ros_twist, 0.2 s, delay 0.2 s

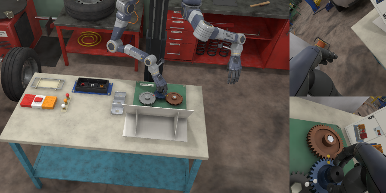R 339 76 77, 1 -1 -100, 67 74 0, 41, tips 15 19 124, 24 75 126, 7 75 125, -10 40 66, -21 39 59. L 355 500 286, 0 0 -100, -100 0 0, 96, tips 15 12 123, 21 -106 124, 4 -106 125, -13 -107 122, -28 -104 102. Base. Camera 1664 49 1416, -68 -4 -73, -11 99 4

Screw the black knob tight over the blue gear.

right_twist: {linear: {x: -0.003, y: 0.003, z: 0.000}, angular: {x: 0.02, y: 0.01, z: 1.42}}
right_gripper: {position: 0.041}
right_thumb: {thumb_x: 0.000, thumb_y: 0.000, thumb_z: 0.000}
right_index: {index_x: 0.000, index_y: 0.000, index_z: 0.000}
right_middle: {middle_x: 0.000, middle_y: 0.000, middle_z: 0.000}
right_ring: {ring_x: 0.000, ring_y: 0.000, ring_z: 0.000}
right_little: {little_x: 0.000, little_y: 0.000, little_z: 0.000}
left_twist: {linear: {x: 0.000, y: 0.000, z: 0.000}, angular: {x: 0.00, y: 0.00, z: 0.00}}
left_gripper: {position: 0.096}
left_thumb: {thumb_x: 0.000, thumb_y: 0.000, thumb_z: 0.000}
left_index: {index_x: 0.000, index_y: 0.000, index_z: 0.000}
left_middle: {middle_x: 0.000, middle_y: 0.000, middle_z: 0.000}
left_ring: {ring_x: 0.000, ring_y: 0.000, ring_z: 0.000}
left_little: {little_x: 0.000, little_y: 0.000, little_z: 0.000}
cmd_vel: {linear: {x: 0.000, y: 0.000}, angular: {z: 0.00}}
